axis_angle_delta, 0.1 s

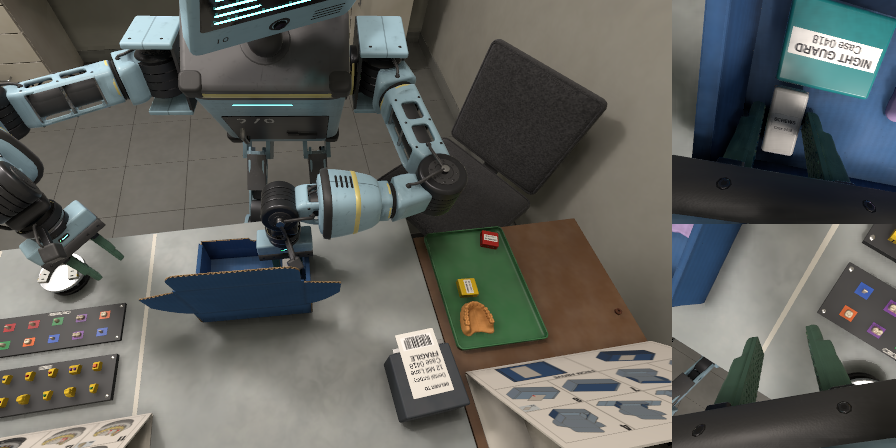R 514 -305 957, 9 28 -95, 76 -64 -12, 40. L 479 31 836, 15 2 -99, 7 -100 0, 35. Base. Camera 848 93 1607, -54 6 -84, 5 100 4

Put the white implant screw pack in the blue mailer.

right position: 0.0 0.0 0.0
left position: 0.0 0.0 0.5; rotation: 0.90 -0.43 0.00 0.1; gripper: 4.2
base: 0.0 0.0 0.0
